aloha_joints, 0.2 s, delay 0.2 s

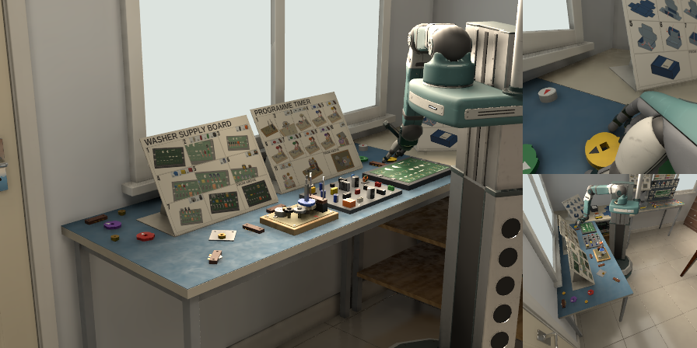R joints 104 88 78 -37 53, -64 -629 794, 37 -50 -78, -81 -59 0, 41, tips 15 8 124, 15 85 125, 6 43 74. Torso joints 826. Base. Camera 1108 1939 1625, -24 -92 -31, -97 25 -1
[1.822, 1.539, 1.355, -0.644, 0.923, 0.43, 0.015, 0.008, 0.124, 0.015, 0.085, 0.125, 0.006, 0.043, 0.074, 0.826, 0.000, 0.000, 0.000]

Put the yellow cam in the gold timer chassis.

[1.821, 1.518, 1.360, -0.593, 0.853, 0.42, 0.015, 0.008, 0.124, 0.016, 0.084, 0.125, 0.006, 0.044, 0.074, 0.826, 0.000, 0.000, 0.000]
